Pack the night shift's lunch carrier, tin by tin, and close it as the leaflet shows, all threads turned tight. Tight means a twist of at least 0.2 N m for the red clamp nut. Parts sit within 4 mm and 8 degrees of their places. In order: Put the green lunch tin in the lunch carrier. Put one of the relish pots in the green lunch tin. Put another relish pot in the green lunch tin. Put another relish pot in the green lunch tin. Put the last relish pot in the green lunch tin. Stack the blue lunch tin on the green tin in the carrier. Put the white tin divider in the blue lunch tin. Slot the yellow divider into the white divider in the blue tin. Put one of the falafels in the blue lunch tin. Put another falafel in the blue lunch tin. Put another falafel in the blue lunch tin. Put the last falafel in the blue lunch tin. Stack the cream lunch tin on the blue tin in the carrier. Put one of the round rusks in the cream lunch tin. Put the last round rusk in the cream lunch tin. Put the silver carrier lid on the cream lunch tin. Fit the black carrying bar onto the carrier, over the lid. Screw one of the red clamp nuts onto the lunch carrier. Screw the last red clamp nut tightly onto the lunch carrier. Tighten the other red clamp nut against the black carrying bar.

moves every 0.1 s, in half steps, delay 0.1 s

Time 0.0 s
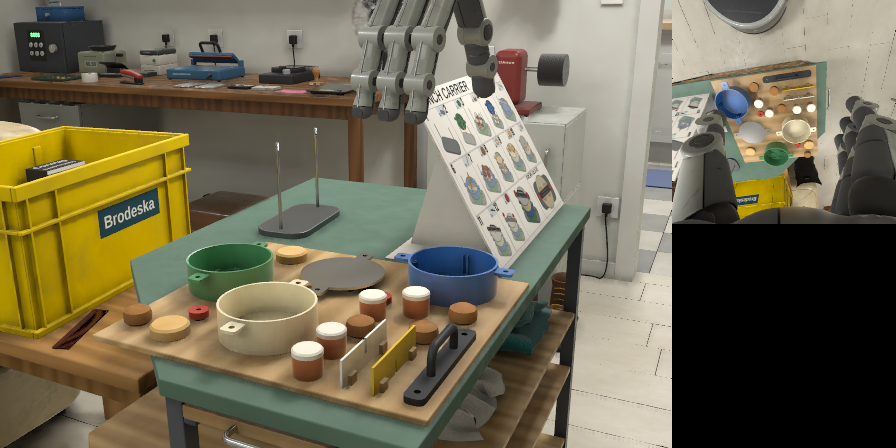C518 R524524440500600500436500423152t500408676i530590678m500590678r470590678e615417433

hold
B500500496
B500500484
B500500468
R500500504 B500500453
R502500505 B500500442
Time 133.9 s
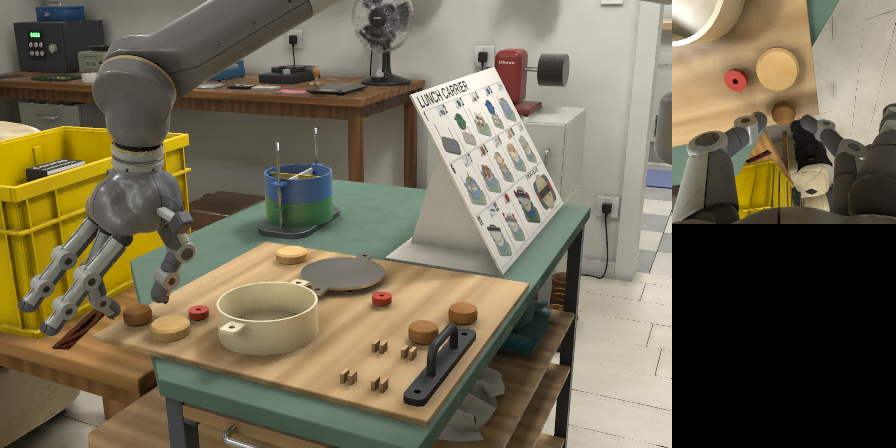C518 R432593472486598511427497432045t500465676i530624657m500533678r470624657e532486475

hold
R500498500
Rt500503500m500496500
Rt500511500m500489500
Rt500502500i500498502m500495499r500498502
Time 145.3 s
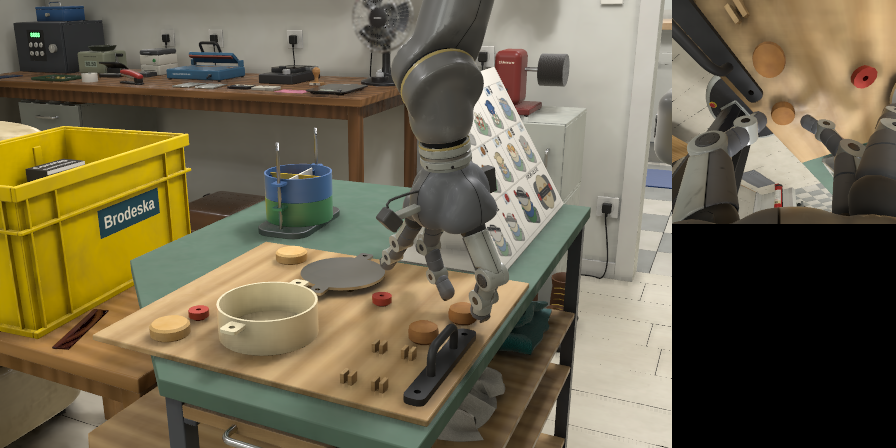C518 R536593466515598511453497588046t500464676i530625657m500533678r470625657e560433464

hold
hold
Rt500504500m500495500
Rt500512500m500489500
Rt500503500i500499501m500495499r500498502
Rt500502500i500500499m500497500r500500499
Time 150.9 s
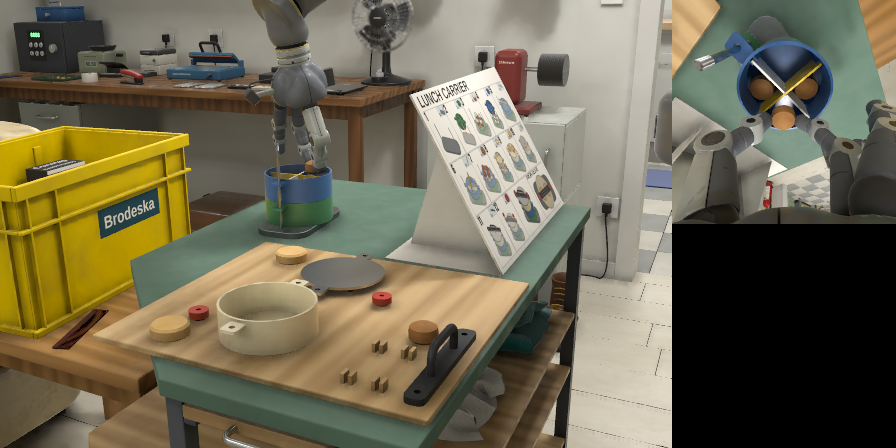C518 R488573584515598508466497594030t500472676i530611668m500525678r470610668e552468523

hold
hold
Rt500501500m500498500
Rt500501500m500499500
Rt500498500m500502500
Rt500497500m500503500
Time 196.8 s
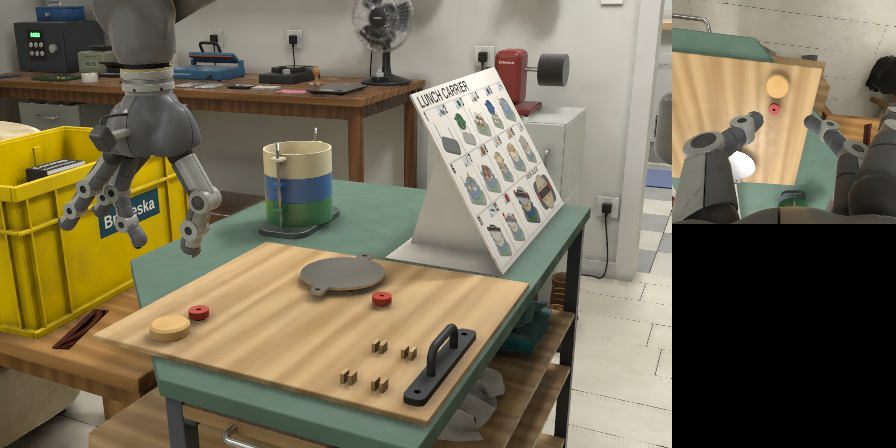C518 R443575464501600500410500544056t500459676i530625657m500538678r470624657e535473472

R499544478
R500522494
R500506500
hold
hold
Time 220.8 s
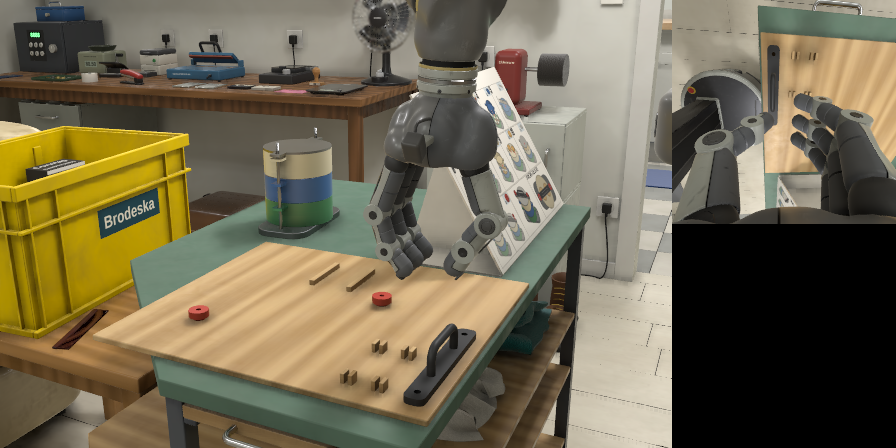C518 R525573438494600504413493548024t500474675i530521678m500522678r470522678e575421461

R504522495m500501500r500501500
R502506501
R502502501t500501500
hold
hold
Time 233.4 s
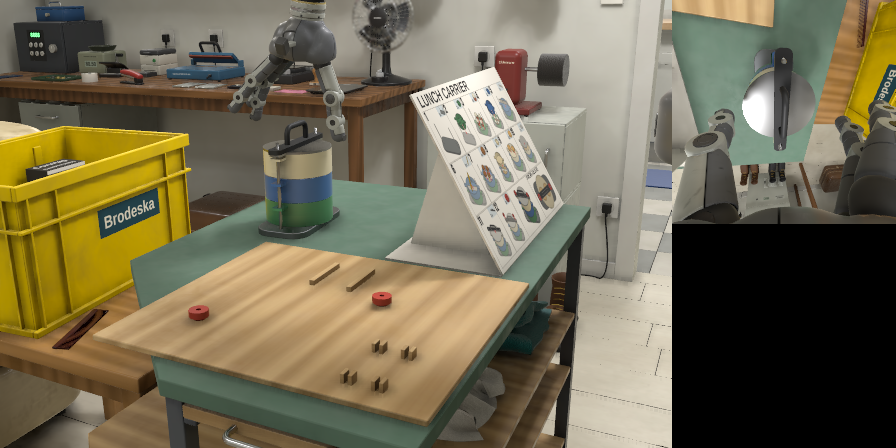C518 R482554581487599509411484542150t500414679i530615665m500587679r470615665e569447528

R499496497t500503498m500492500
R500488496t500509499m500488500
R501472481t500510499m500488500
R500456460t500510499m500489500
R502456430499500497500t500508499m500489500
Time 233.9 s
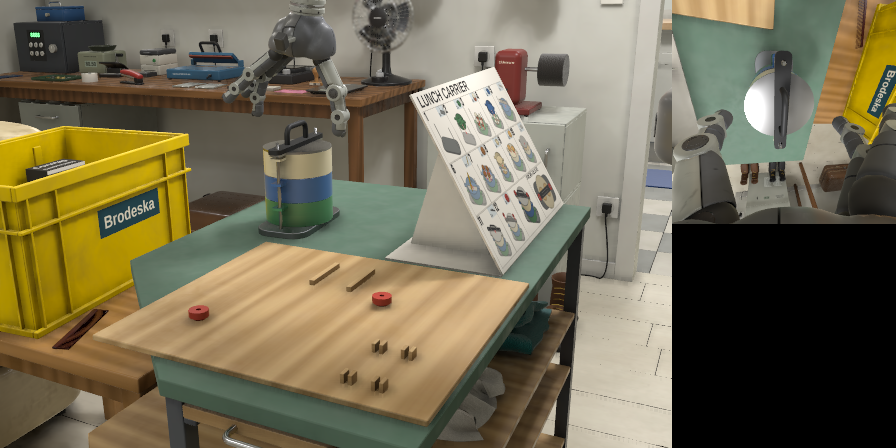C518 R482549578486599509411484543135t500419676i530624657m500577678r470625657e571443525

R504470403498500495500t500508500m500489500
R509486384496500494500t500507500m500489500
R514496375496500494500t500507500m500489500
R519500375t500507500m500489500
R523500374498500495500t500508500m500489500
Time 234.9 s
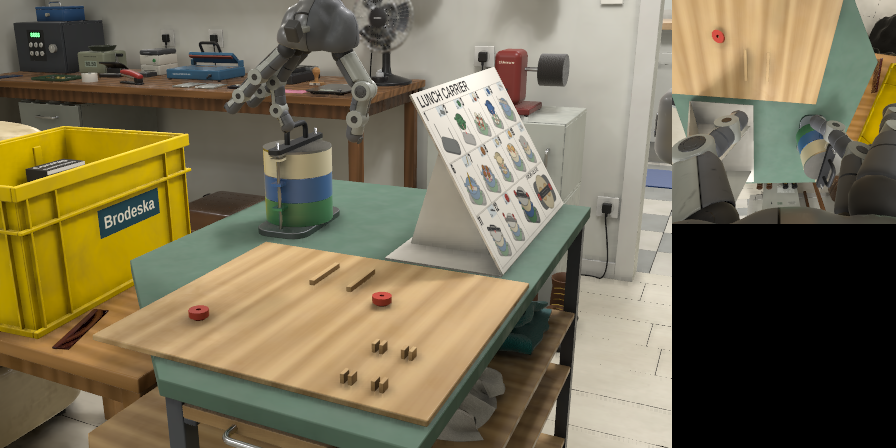C518 R493548515494600504410492543080t500440676i530624657m500543678r470625657e577422498

R548578398496500494500t500509500m500488500
R551584402t500510500m500494500
R552588406497498497500t500511500m500494500e472516479
R547586419497498497500t500512500e464524482
R537582441t500512500
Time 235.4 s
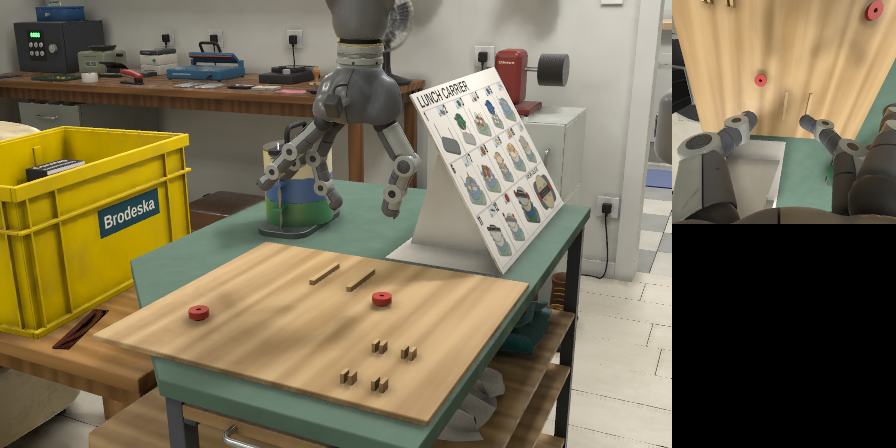C518 R507571488497600502409497542053t500454676i530624657m500531678r470625657e570426490

R525564462498500499500t500513500
R513540481t500503499i500499501m500495499
R506520496t500507498i500495505m500487496r500497503
Rt500503499i500501500m500498499r500500499
Rt500504500m500504501r500500499
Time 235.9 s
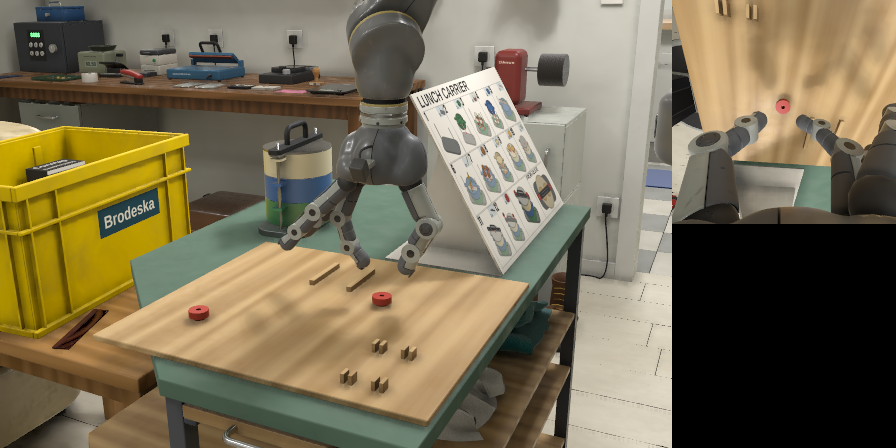C518 R512584481498600501409498542033t500466676i530622659m500522676r470623658e564430488

Rm500508502r500502498
R500500500
hold
hold
R500512500
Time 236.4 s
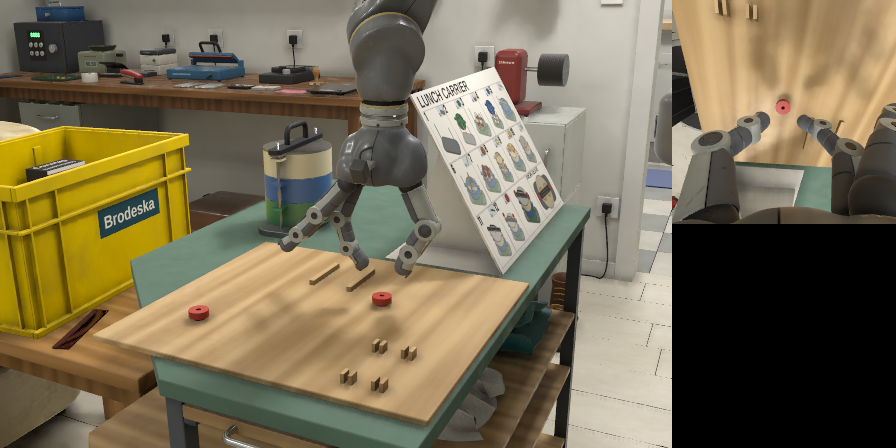C518 R512584481498600501409498542037t500469676i530624658m500529678r470625657e564430488

R500526500
R500538500
R499544502500500500500
R499538502
R498526499500500500500
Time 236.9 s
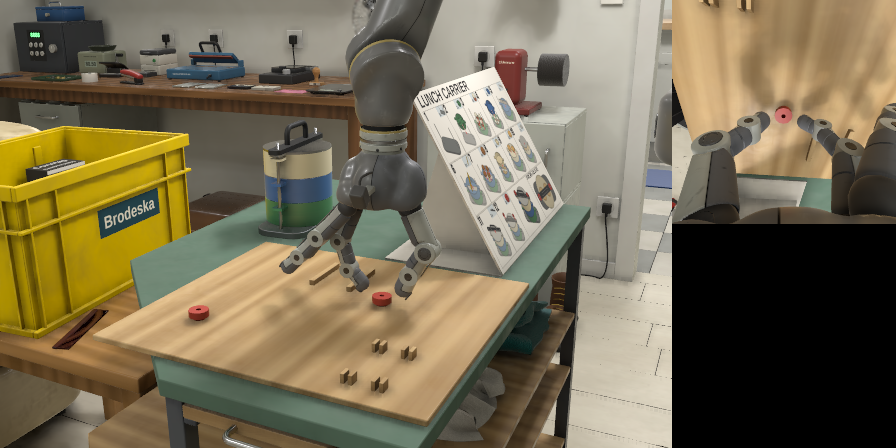C518 R512594481499600501409499542037t500469676i530624658m500529678r470625657e558437488

R500512500
hold
hold
Rt500504500m500496500
Rt500512500m500489500
Rt500503499i500499500m500496499r500498501
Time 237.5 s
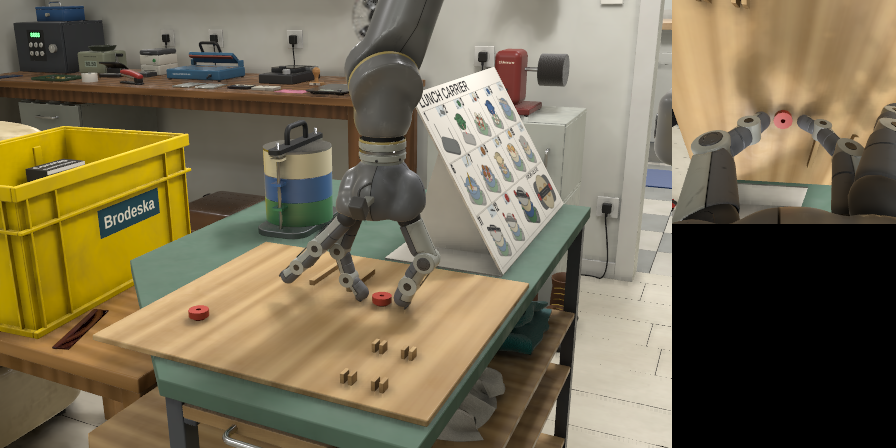C518 R512595481499600501409499542034t500470676i530624658m500527678r470625657e557438488

Rt500506498i500496503m500491497r500493506
Rt500506498i500492506m500490497r500493506
Ri500492506m500491498r500492506
Ri500495504r500492506
Rt500506499i500498502r500492506
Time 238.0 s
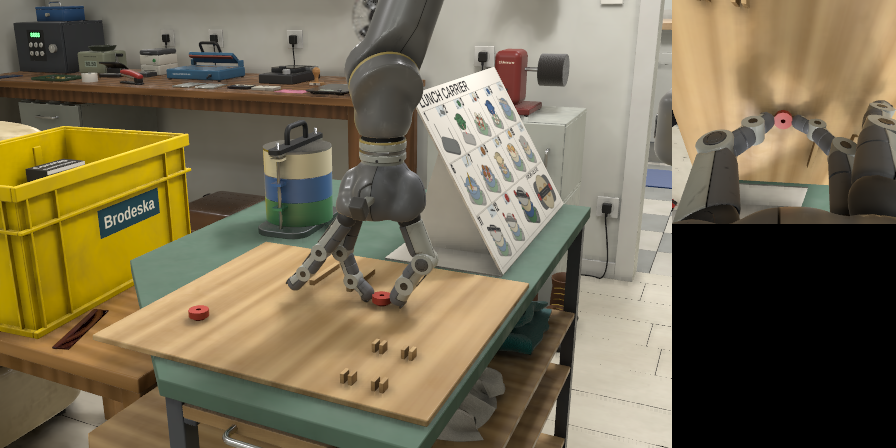C518 R512595481499600501409499542022t500475675i530610669m500521677r470616664e556438488

Rr500492505
Rt500506498i500499500m500492497r500492505
Rt500507498i500499501m500491497r500492505
R500498500i500497502r500492505
R500492500i500495503r500492505
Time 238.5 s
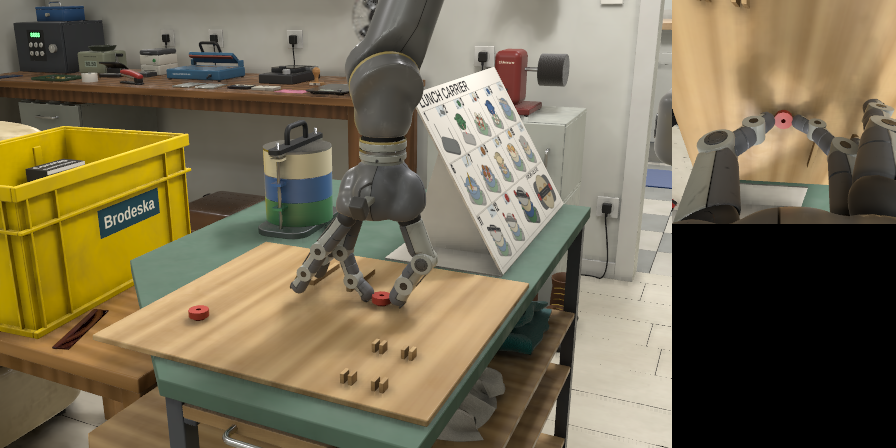C518 R512595481499600501409499542022t500475675i530609670m500521677r470605671e557437488

R500482500i500498501r500493504
R499466504500498500500i500499501
R495450513500496500500i500498501
R486448533500490500500
R475456557500484500500i500500499
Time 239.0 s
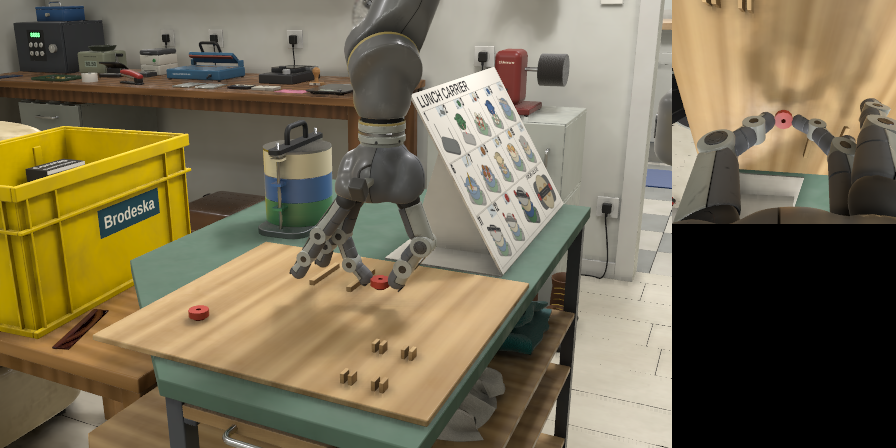C518 R511586483498600501408498540022t500476675i530604673m500521677r470597676e563432491

R462458580498476499500i500499500
R452456600498470499500i500497501
R451454610500468500500i500494503
R450452612500466500500
R448452611500464500500i500495502
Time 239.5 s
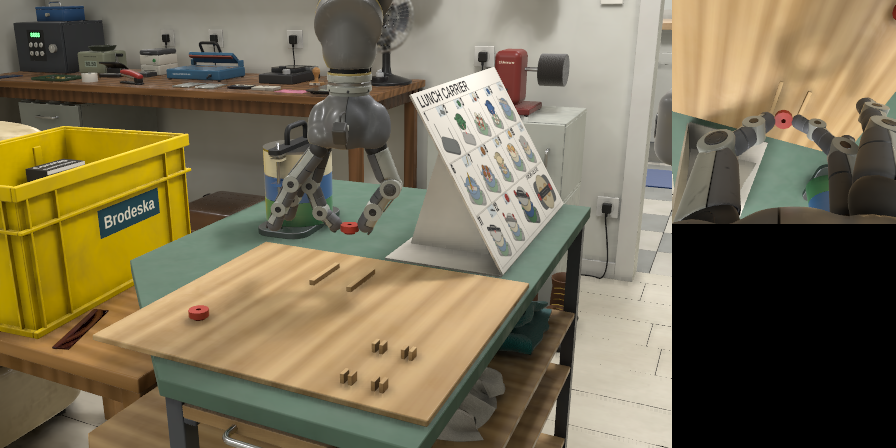C518 R499574508498600500401498515022t500476675i530599674m500521677r470597676e569433507

R447452613502466501500
R447452613502466501500
R448452611500464500500
R447452613500464500500
R448452611502466501500
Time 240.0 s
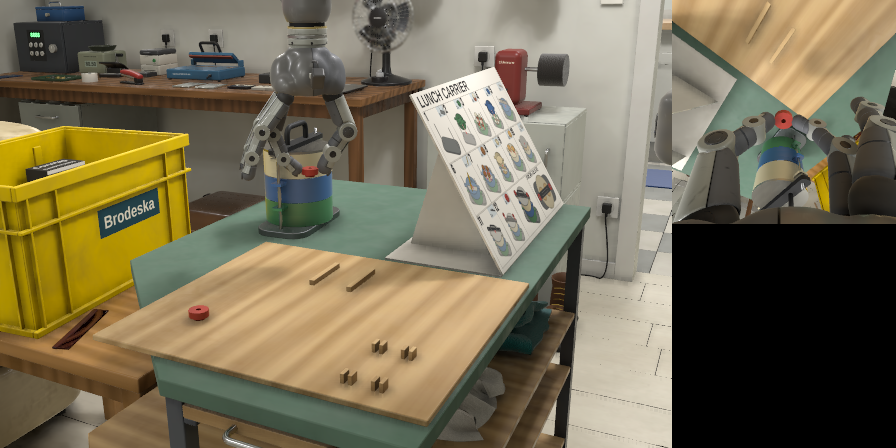C518 R485560539499600499402499481022t500476675i530595676m500521677r470597676e568442521

R452456602502470501500
R458462589502474501500
R469474565502480501500
R481486540502486501500
R489500519
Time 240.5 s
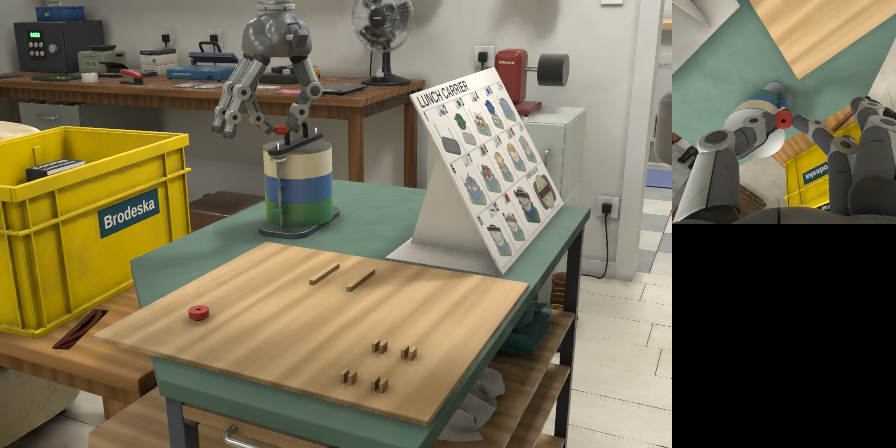C518 R474550563499600499409499458022t500476675i530595676m500521677r470597676e563455527

R495510507
R499510502
hold
hold
hold
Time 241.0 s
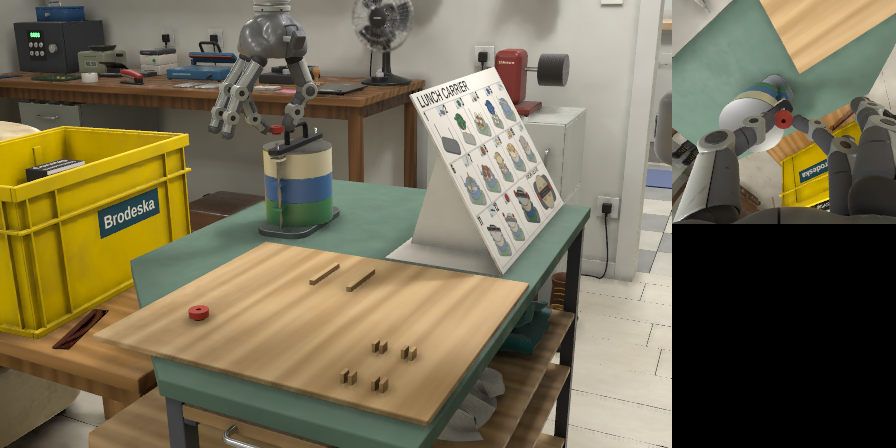C518 R473552564499600500410499456022t500476675i530595676m500521677r470597676e562456528

hold
R501508498
R501516498499498502500
R500518500
R500514500
R501512498
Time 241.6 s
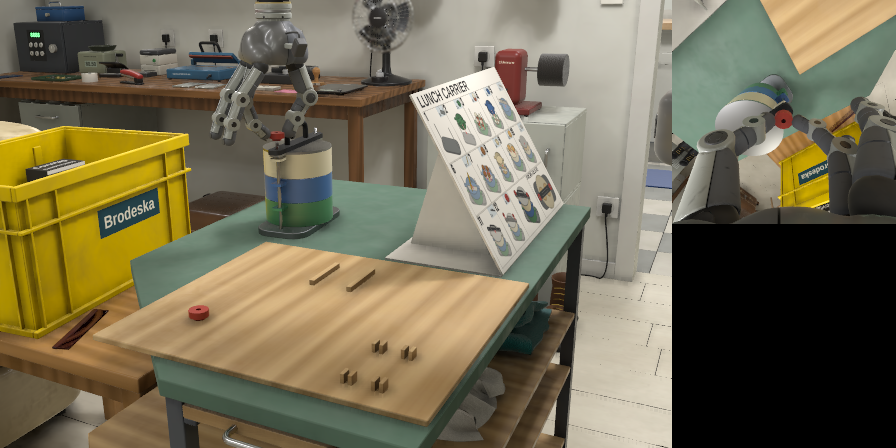C518 R473555564498600499411498455022t500476675i530595676m500521677r470597676e562457529

R500510500
R502510501
R500512500
R500506500
hold
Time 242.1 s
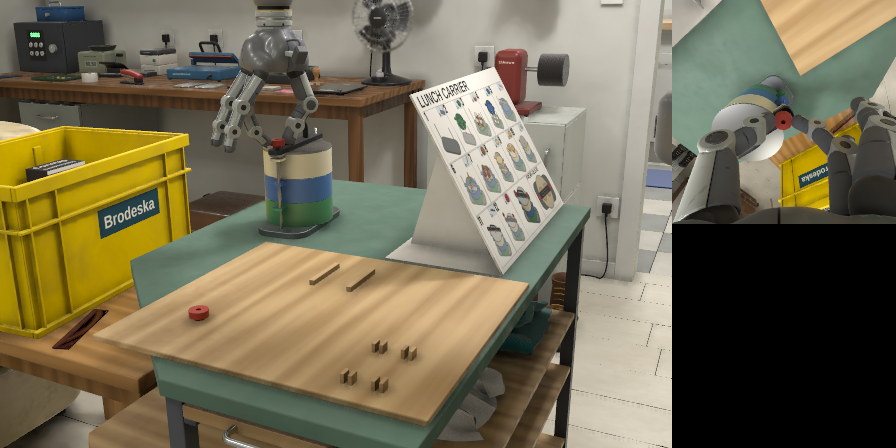C518 R473557564498600499411498455021t500477675i530595676m500521677r470597676e562458529

hold
R500502500498542499500e498502499
R498502499498584499500t500506498i500499500m500490497
R497502501500598500500
R498500499500600500500
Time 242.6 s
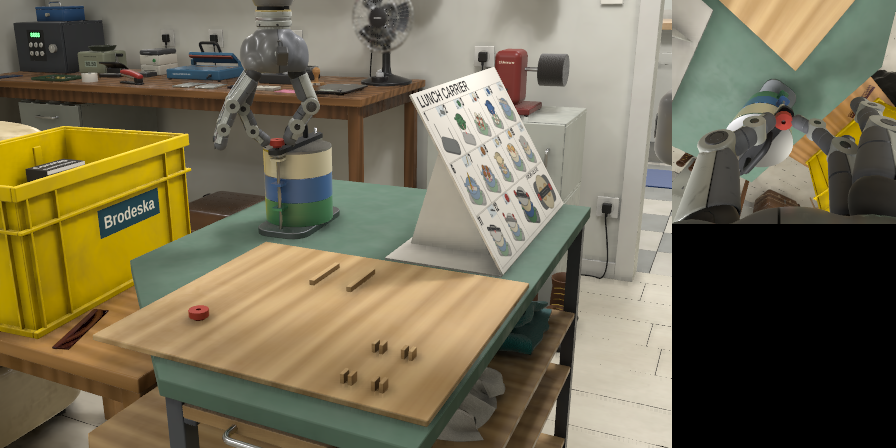C518 R473557564498600500400498504020t500477675i530594676m500520677r470597676e560457527

R500500500500600500500
R499502502500600500500
R499500502500602500500
R500500500502602501500e490496486
R500502500502598501500m500491497
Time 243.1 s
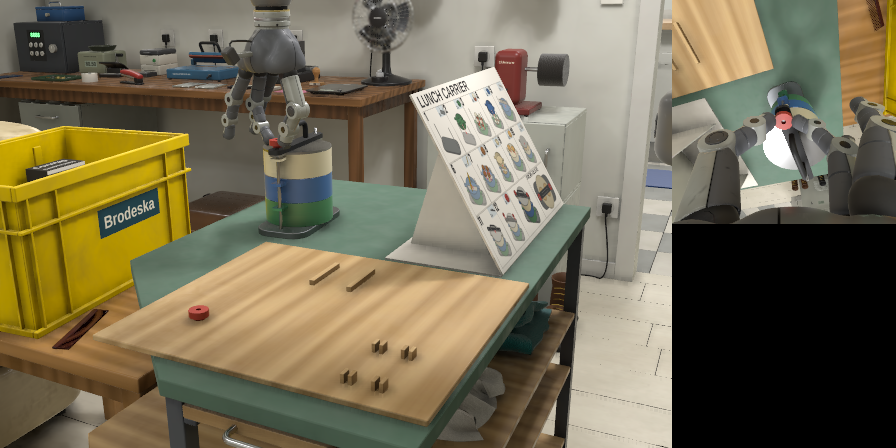C518 R473557564499600502447498585020t500477675i530594676m500521678r470597676e557456522

R501500503498540499500t500502500m500496499
R501500503496460499500t500499500m500501500
R501500503496414499500t500498500m500502500
R501500503498400499500t500497500m500503500
R498500499500398500500
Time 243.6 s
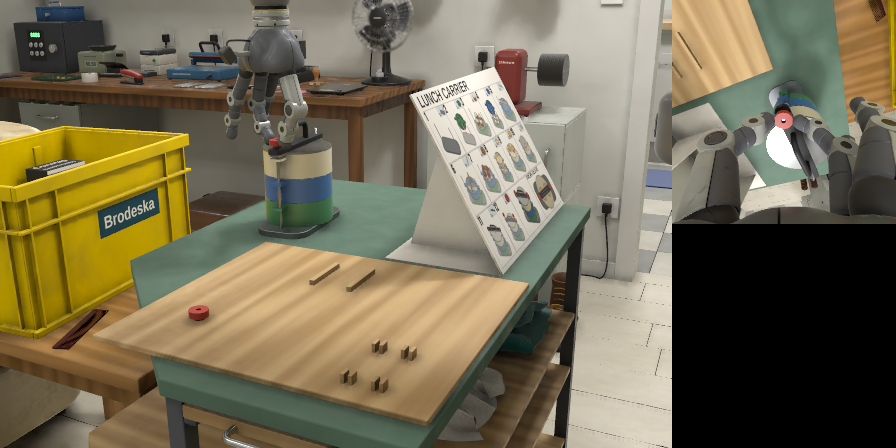C518 R473557565500600499423500564025t500474675i530594676m500523678r470597676e558458524

R498500499500398500500i500502499m500502500r500502499
R501500498500398500500t500500501i500517491m500499500r500515491
R500500500500400500500t500504500i500530481m500496500r500528481
R501498498500400500500
R501500498500418500500t500501500m500496500
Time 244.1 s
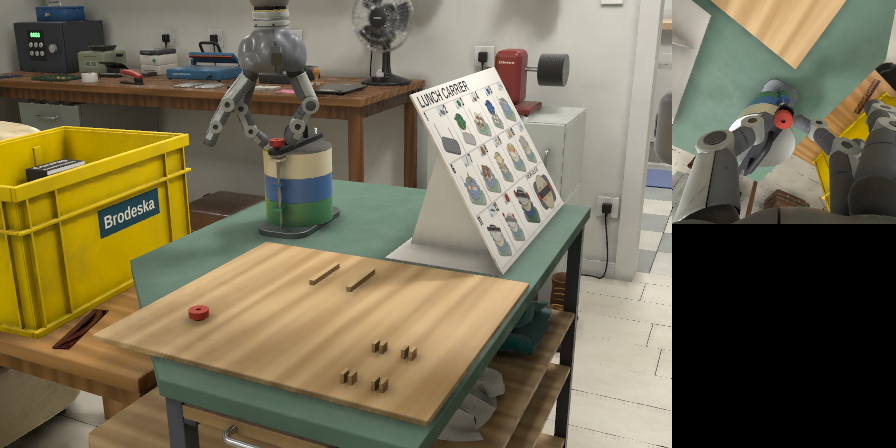C518 R473557564500600500404500473024t500475676i530619661m500522678r470620661e560459528

R500502500500460500500t500502499i500505496m500498499r500504496
R498504499501510498500t500504499i500497503m500494498r500498501
R500504500501560498500t500507498i500493506m500490496r500493506
R500502500500592500500r500492506
R499500502499602502500t500507498i500492506m500490497r500492506e496496492
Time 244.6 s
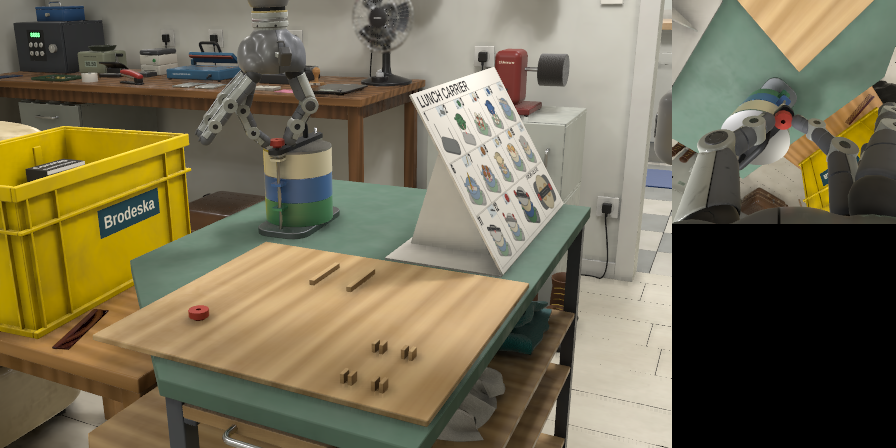C518 R473558565501600500400501495020t500476675i530619662m500520677r470619662e559459526

R499500502500600500500t500507498i500492506r500492506
R500500500500600500500i500492506r500492505
R500500500500602500500i500492505r500492505
R500500500500602500500i500492505r500492505
R500500500500602500500i500492505r500492505
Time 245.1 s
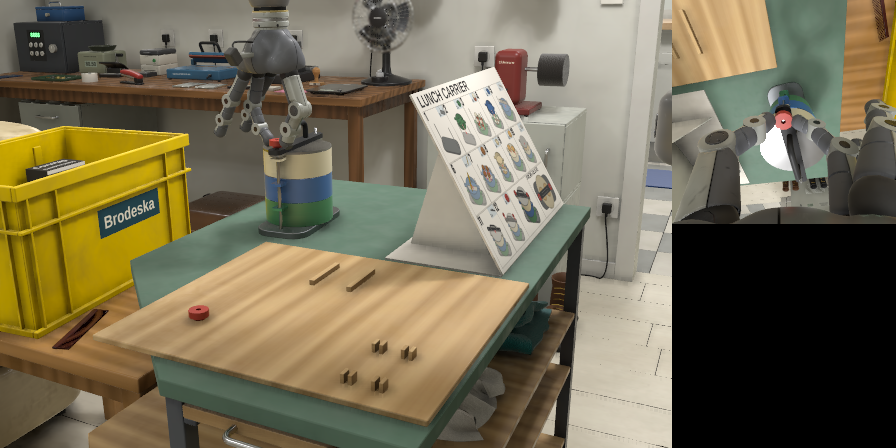C518 R473558565500600499440501580020t500476675i530607670m500520677r470607670e557458523

R500500500502576501500t500505499i500496502m500494498r500496502
R500500500501498503500t500501500i500502499m500498500r500502499
R500498500499426502500t500499500i500505497m500501500r500505497
R500498500500400500500t500498500m500502500r500505497e509506522
R498500499501398498500t500496500m500503500
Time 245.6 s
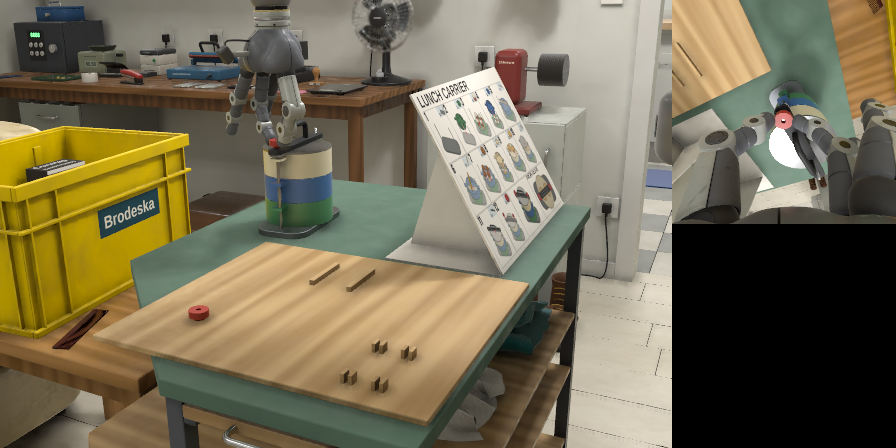C518 R473557565500600499429500570024t500475676i530607670m500522678r470607670e558457523

R500500500500398500500
R500500500500398500500
R500498500500400500500t500505500i500517487m500495500r500517488
R500500500500400500500t500505500m500495500
R500500500500406500500t500505500
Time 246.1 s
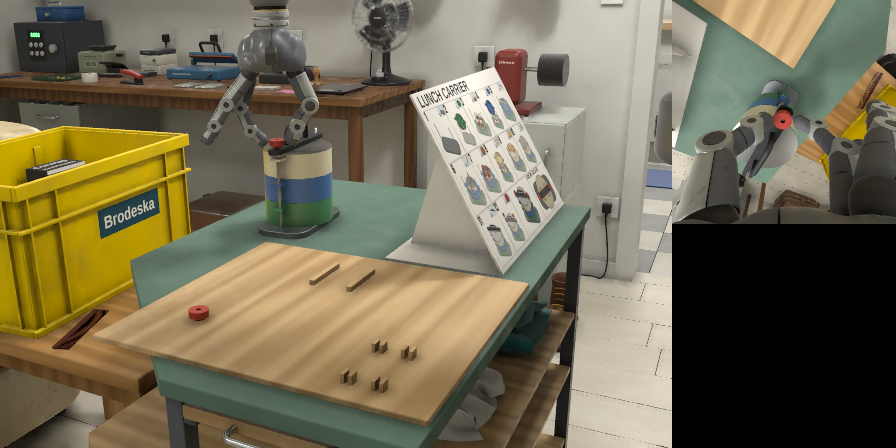C518 R473557564500600499402500480024t500474676i530620661m500521678r470620661e560459527

R500502500501442498500t500502499i500504496m500498499r500504496
R501504498501488498500t500504498i500499501m500493497r500499501
R500504500500542500500t500506497i500493506m500489495r500493506
R500502500500582500500i500493506m500490496r500493506e498498495
R500500500500598500500t500507498i500492506m500489497r500492506
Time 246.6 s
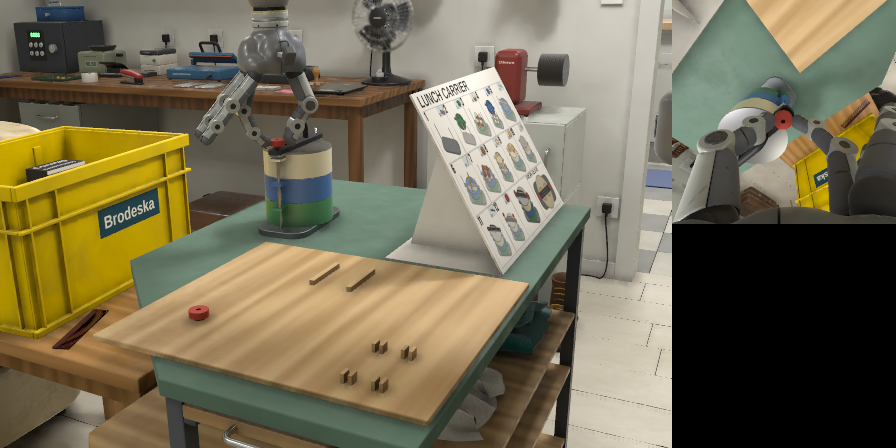C518 R473558565501600500401501486021t500476675i530619662m500519677r470619662e559459527

R500500500500602500500i500492506r500492506
R500500500500602500500i500492506r500492506
R500500500499602502500i500492505r500492505
R500500500499602502500i500492505r500492505
R502500501500600500500
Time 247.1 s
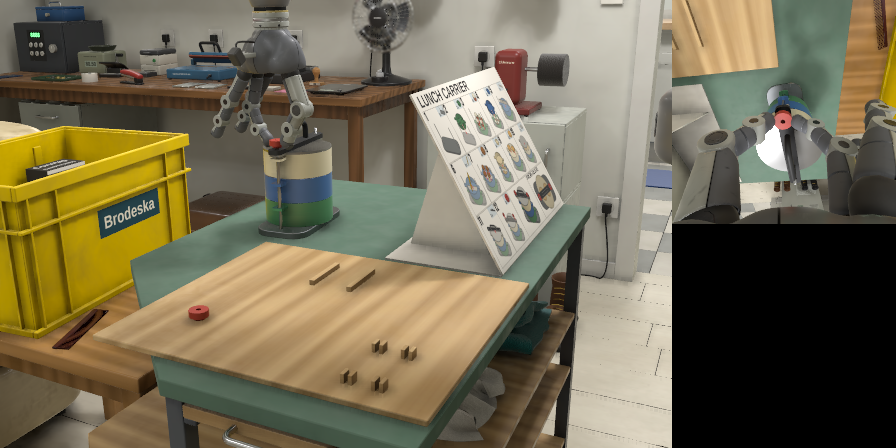C518 R473558565500600499434500575020t500476675i530607670m500520678r470607670e557458523

R502502501500596500500t500506499i500495503m500491497r500495503
R500500500500532500500t500502500i500499500m500496499r500499500
R500498500500448500500t500499500i500503498m500501500r500503498
R498498499500406500500t500498500m500502500
R500498500500398500500t500497500m500503500
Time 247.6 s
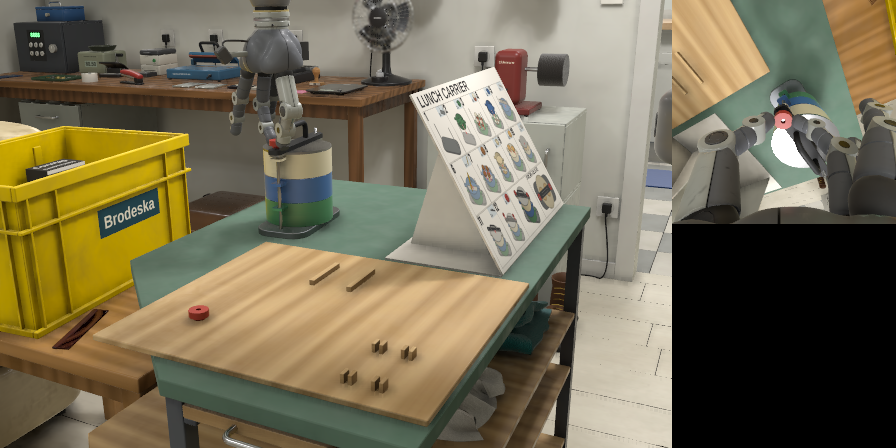C518 R473558565500600499435501576023t500474676i530606670m500521678r470606670e557457523

R501500498500398500500t500497500m500503500e511508521
R500500500500398500500
R500500500500400500500t500504500i500517487m500496500r500517487
R500498500502400501500t500505500m500495500
R501500498500400500500
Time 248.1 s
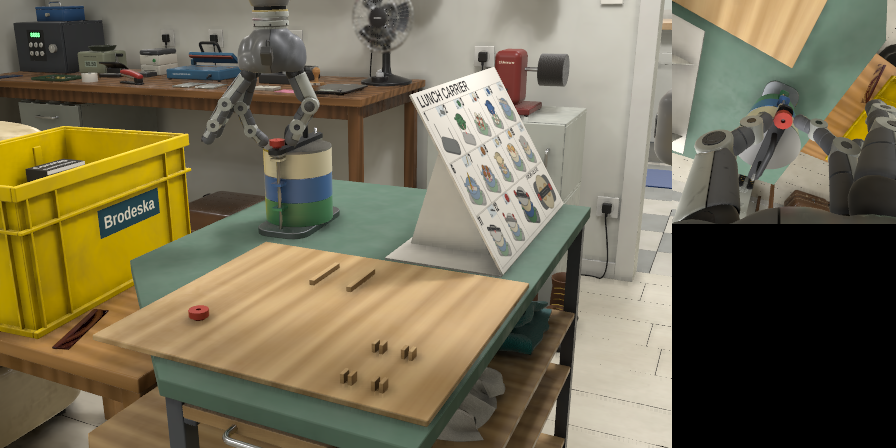C518 R473557564500600500401500488024t500474676i530619662m500522678r470619662e560459527

R500500500500426500500t500501499m500498499
R500504500500468500500t500504498i500499501m500493497r500499501
R500504500500520500500t500506498i500493505m500489496r500493505
R500502500500570500500t500507498i500492506m500489496r500492506
R500502500500596500500t500507498i500492506m500489496r500492506
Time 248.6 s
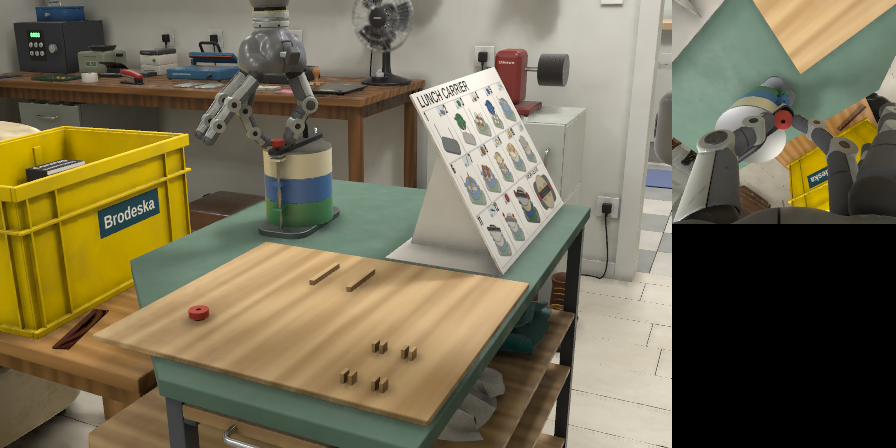C518 R473558565500600500402500479021t500476675i530618662m500520678r470618662e560459528

R500502500500600500500i500492506r500492506
R500500500500600500500i500492505r500492505e493498491
R500500500500602500500i500492505r500492505
R502500501500602500500i500492505r500492505
R502500501500602500500i500493504r500493504
